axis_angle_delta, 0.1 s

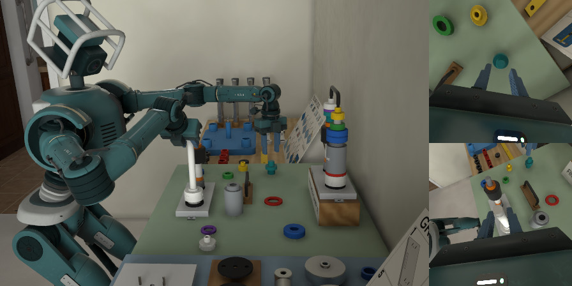R 374 -65 216, 14 74 -66, 98 -19 0, 28. L 620 236 93, 0 0 -100, 87 50 0, 40. Base. Camera 577 -1297 596, -10 95 -29, 99 9 -5

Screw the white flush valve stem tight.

right position: 0.1 0.0 0.2; rotation: -0.98 0.20 0.00 7.8
left position: 0.0 0.0 0.0
base: 0.0 0.0 0.0
